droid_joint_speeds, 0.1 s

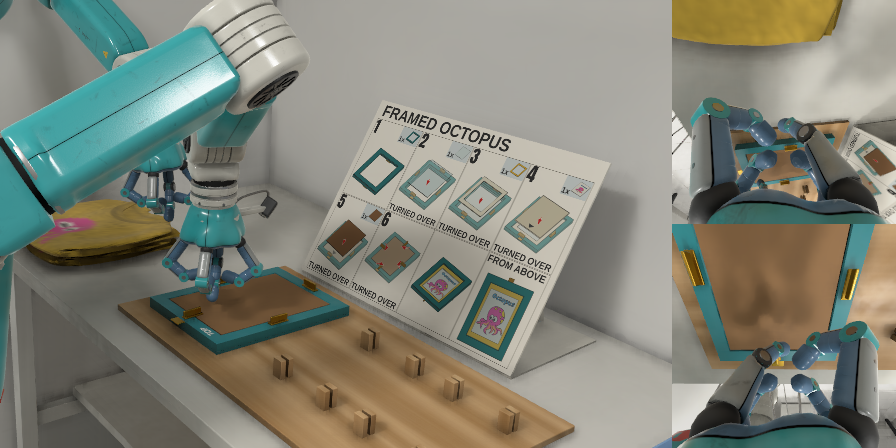R joints 125 31 -110 101 -61 57 24, 417 -32 816, 1 0 -100, -58 -81 0, 7, tips 0 0 123, 20 0 91, 0 20 91, -19 0 91. L joints 130 60 -119 120 -73 53 127, 435 179 857, 16 -4 -99, 59 81 6, 6, tips 0 0 123, 19 0 91, 0 -20 91, -19 0 91. Torso joints 285. Base. Camera -22 -1038 1300, 50 80 -33, 86 -51 7

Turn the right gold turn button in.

[-0.19, 0.33, -0.07, -0.22, -0.04, 0.15, -0.52, 0.95, 0.000, 0.000, 0.000, 0.000, 0.000, 0.000, 0.000, 0.000, 0.000, 0.000, 0.000, 0.000, 0.00, -0.11, -0.04, 0.03, -0.38, -0.23, 0.34, 0.95, 0.000, 0.000, 0.000, 0.000, 0.000, 0.000, 0.000, 0.000, 0.000, 0.000, 0.000, 0.000, 0.000, 0.000, 0.000, 0.00]
